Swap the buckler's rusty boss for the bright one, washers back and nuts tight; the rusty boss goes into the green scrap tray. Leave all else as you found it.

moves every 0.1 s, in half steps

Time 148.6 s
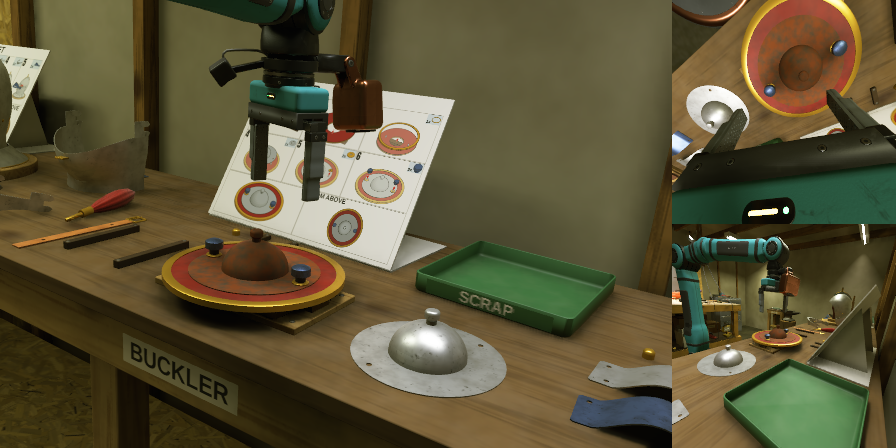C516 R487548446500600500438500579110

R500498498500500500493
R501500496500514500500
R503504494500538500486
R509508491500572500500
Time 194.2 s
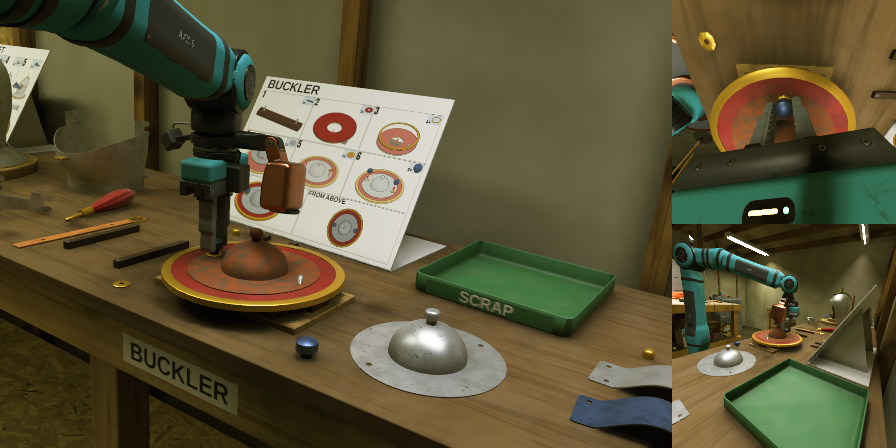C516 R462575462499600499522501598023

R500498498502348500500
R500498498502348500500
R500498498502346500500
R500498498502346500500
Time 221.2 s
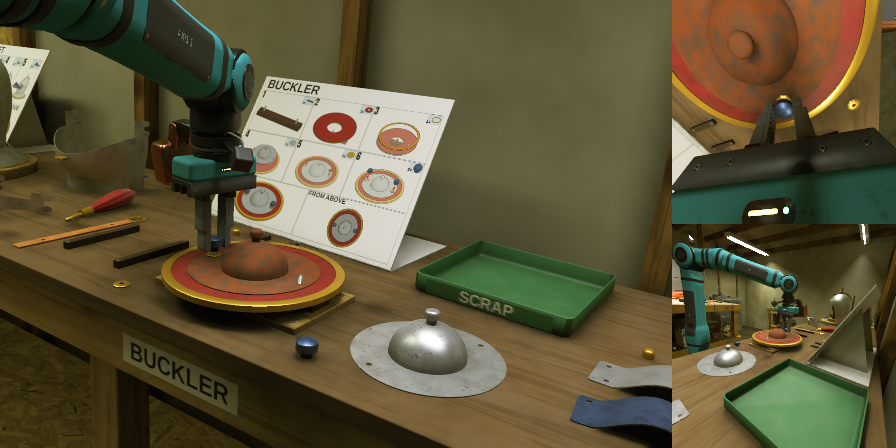C516 R462575462500600500440500420023

R500498498500346500500
R500498498500348500500
R500498498500348500500
R500498498500348500500
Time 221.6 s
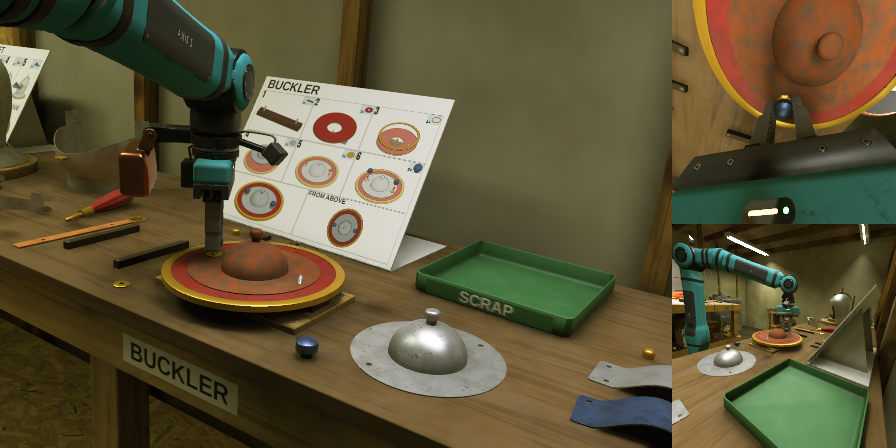C516 R462575462500600500519500402023

R500498498500348500500
R500498498500354500500
R500492498500394500500
R500486498500438498500
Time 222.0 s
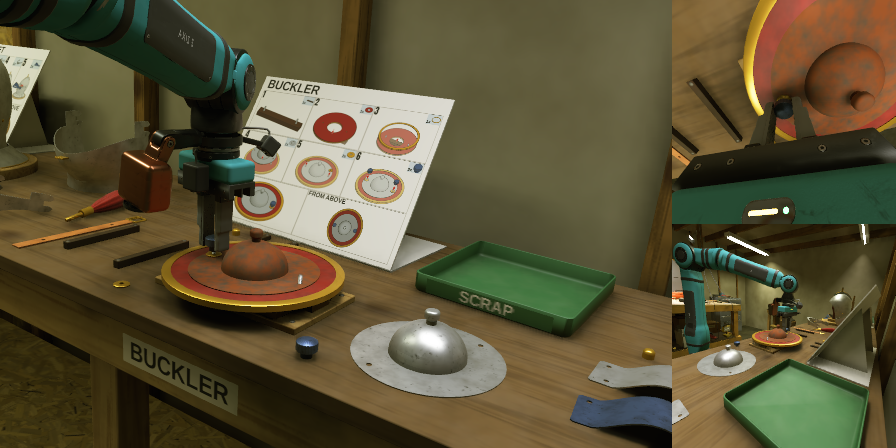C516 R462575462499600500579501439023

hold
R499488496
hold
hold
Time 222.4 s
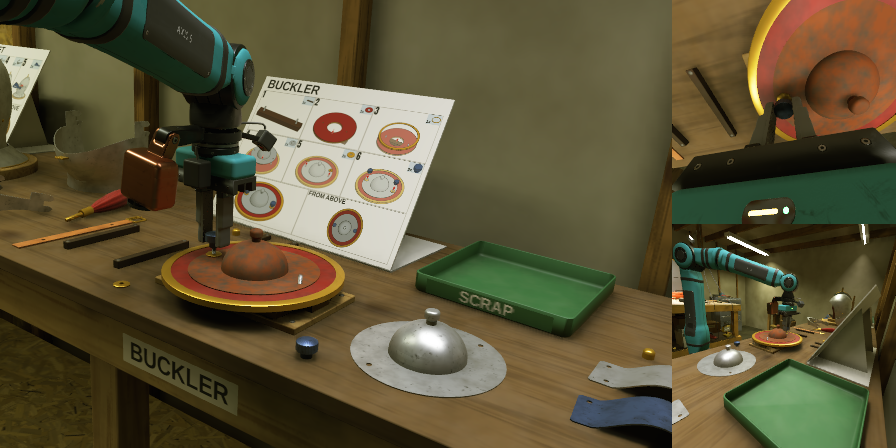C516 R462573462500600500583500444023

hold
hold
R500482498
R500468502500506500500
R497460519500528500500
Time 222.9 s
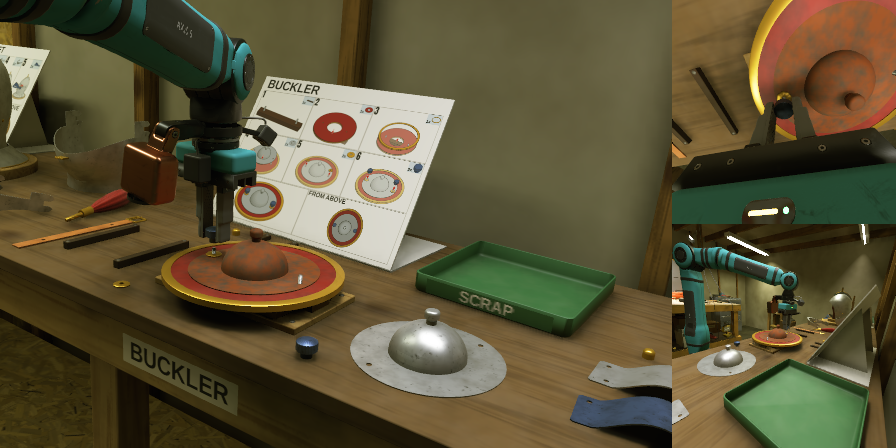C516 R462571462500600500582500443023

R493462539500554500500
R489476566500586500500
R485490583500608502500
R483506593502622502500
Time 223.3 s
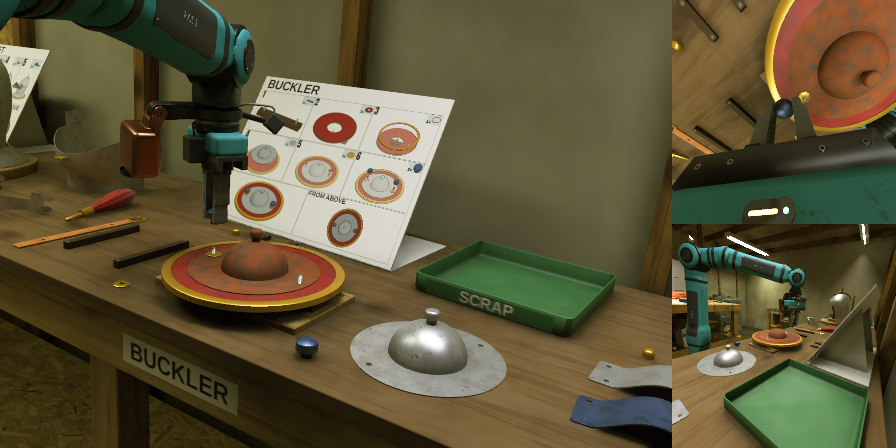C516 R461567471500600499555499417023

R481522598502626500500
R483544595502626500500
R484564589502618500500
R487576568502592500500
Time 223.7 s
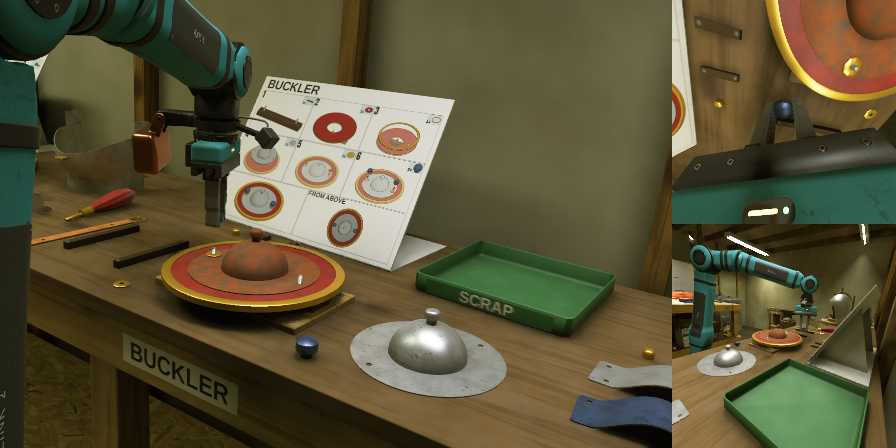C516 R458573486500600499490499400023

R492576546502562500500
R495562521502532500500
R499544506
R498524500
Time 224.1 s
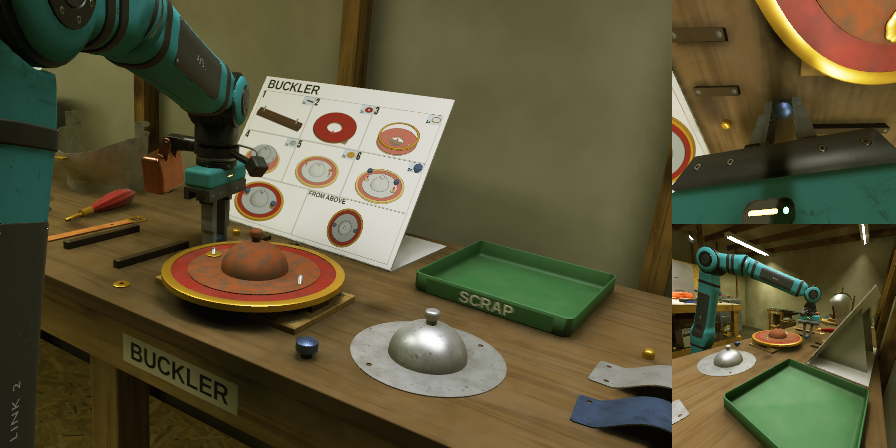C516 R457584492500600499464500407023

R500510498
hold
hold
R500500498500502500512
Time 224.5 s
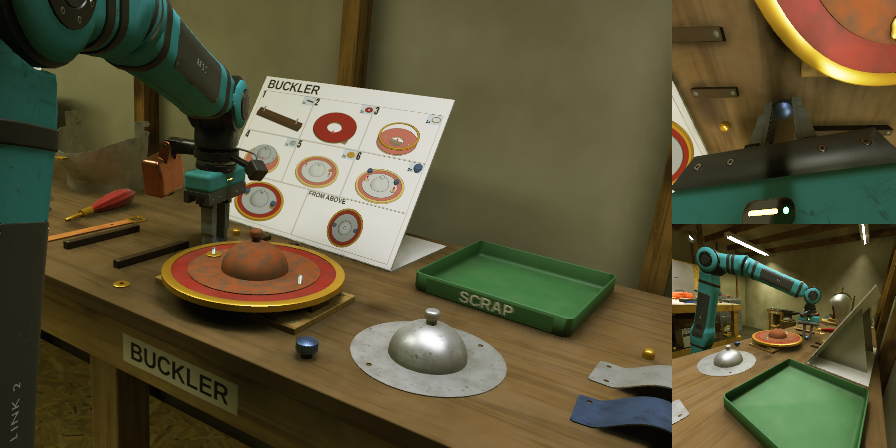C516 R457585492500600500464500407023

hold
hold
hold
R499494496
R501476494
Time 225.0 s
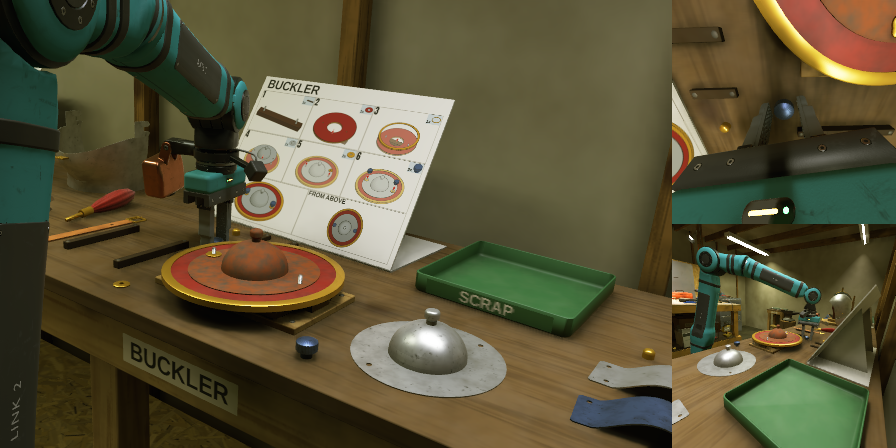C516 R457586492500600500463500407035

R502456486500506500500
R507432461500520500500
R510418430500538500500
R516414399500556500500
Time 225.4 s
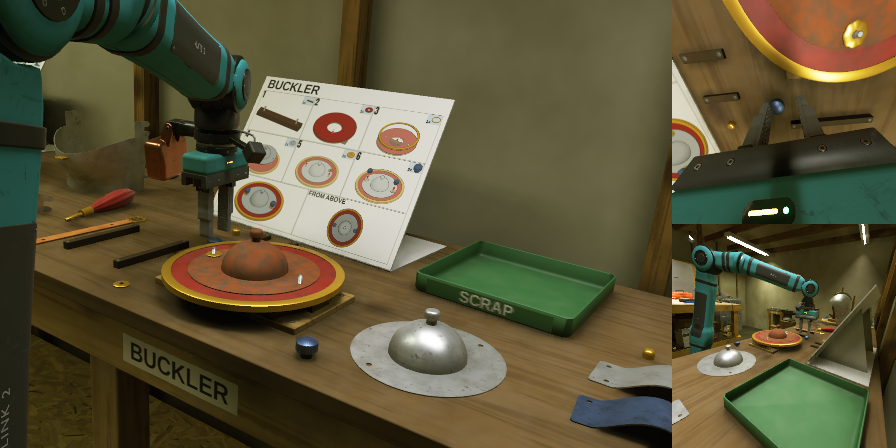C516 R458576486500600500452500412035

R518418380500566500500
R519434374500570500500
R518452382500568500500
R516484409500552500500
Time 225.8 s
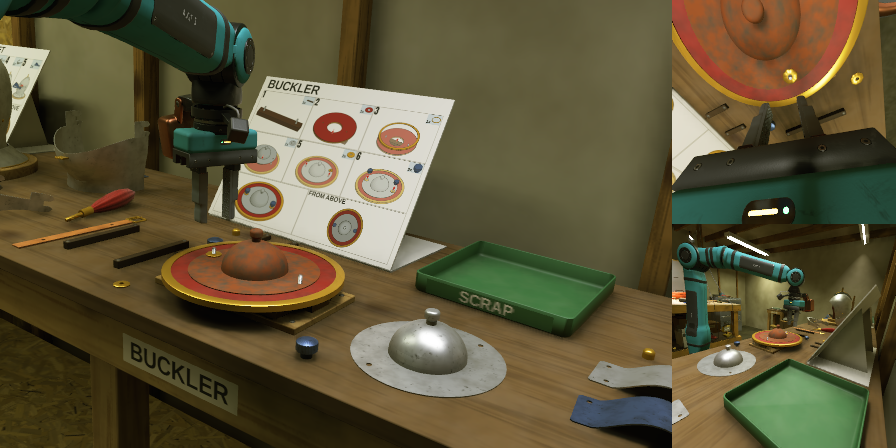C516 R461566467500600500423500436035

R510510442500532500500
R504520471
R502514486500506500500
hold
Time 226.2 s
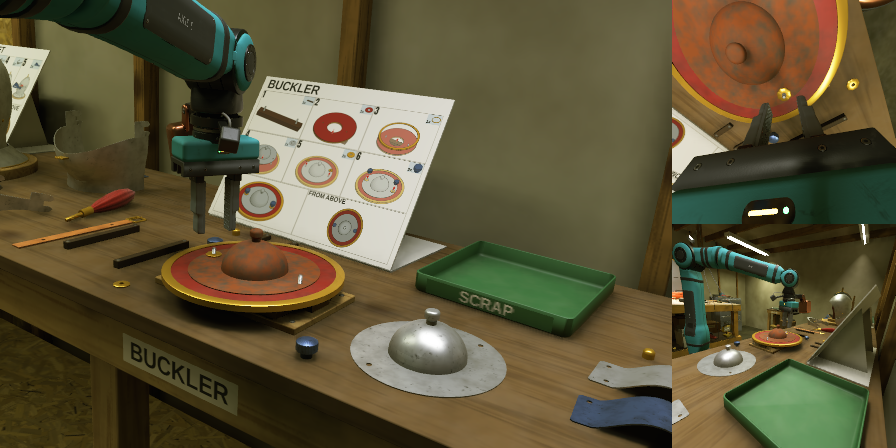C516 R462569462500600500417500444035

R499498496
hold
hold
R500512498
R500526498
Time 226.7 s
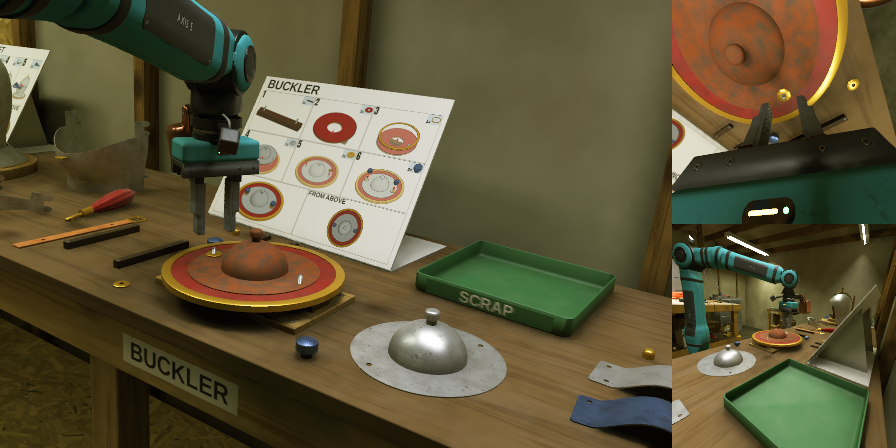C516 R462569462500600500417500444035

R500540498
R500542498
R499536496
R499528496
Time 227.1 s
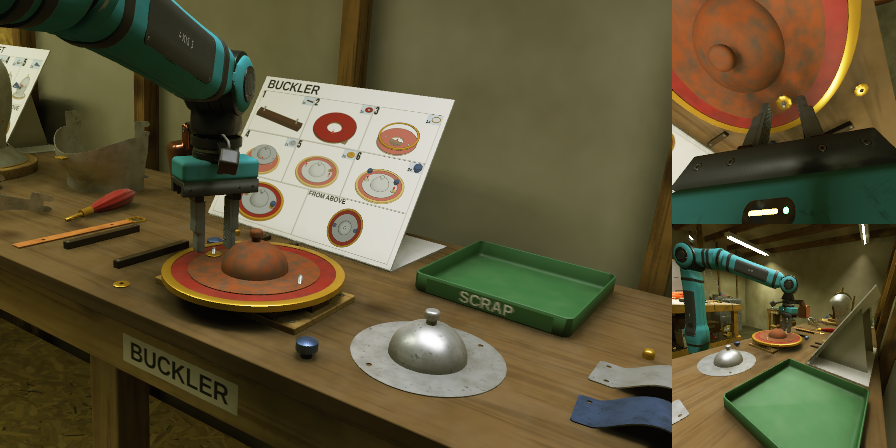C516 R462576462500600500417500444035

hold
R500508498
hold
R500498498500502500465
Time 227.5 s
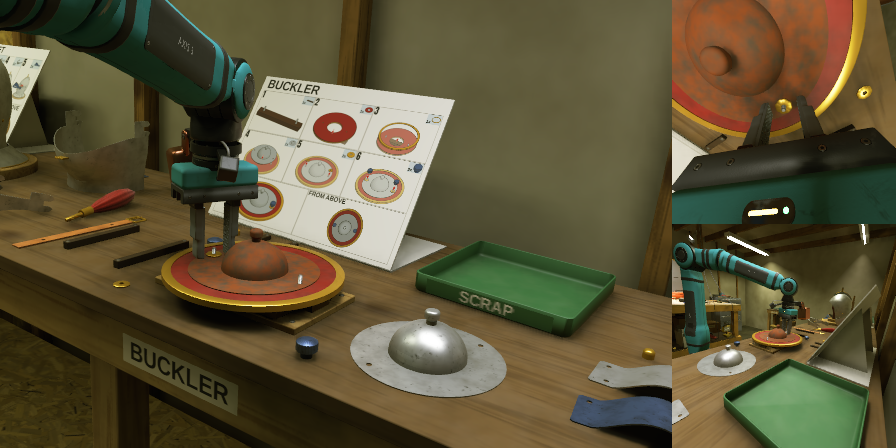C516 R462578462500600500417500444035

hold
hold
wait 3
R500484498
R498468502
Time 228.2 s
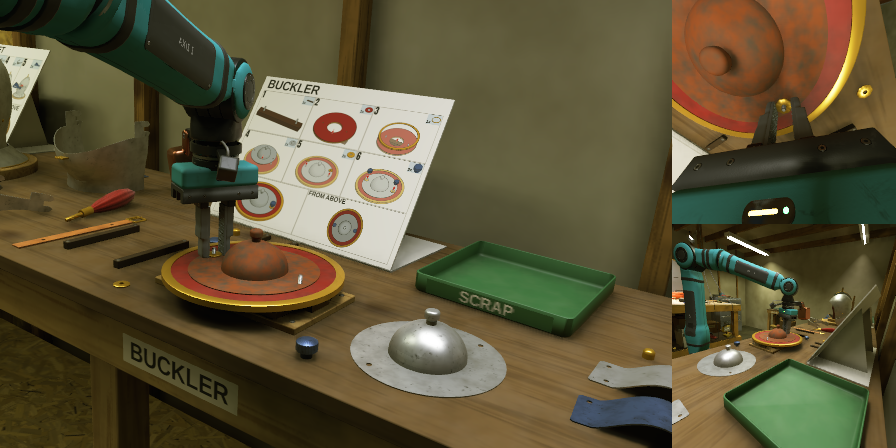C516 R462578462500600500417500445020

R493456523500502500500
R485454551500508500500
R476464588500514500500
R470478615500518500500
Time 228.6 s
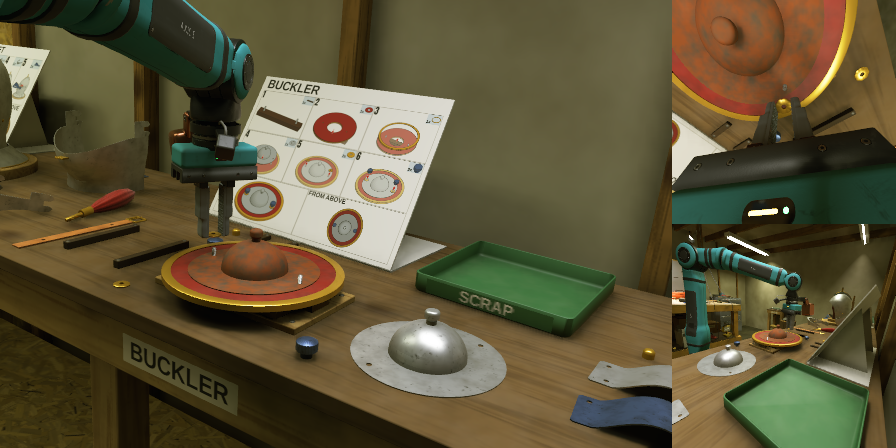C516 R460571469500600500415500448020

R464496632500520500500
R463512638500520500500
R462530635502520500500
R467548626502520500500
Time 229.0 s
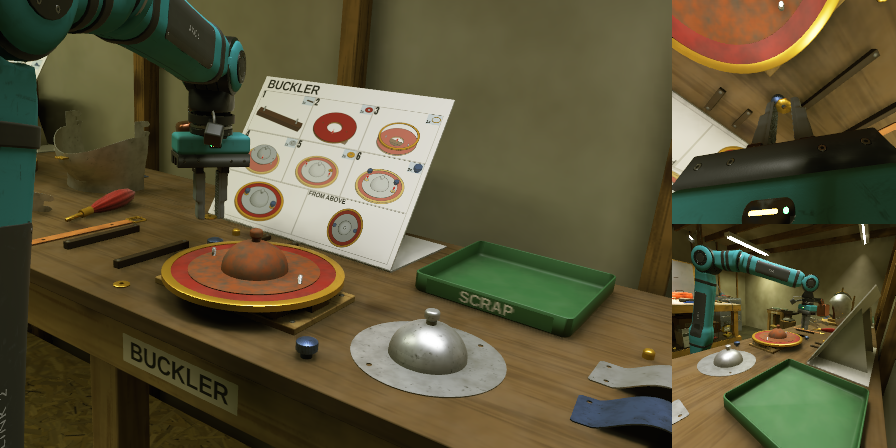C516 R455572490500600499410500457020

R474564601502516500500
R480574572502512500500
R489566538
R494548515
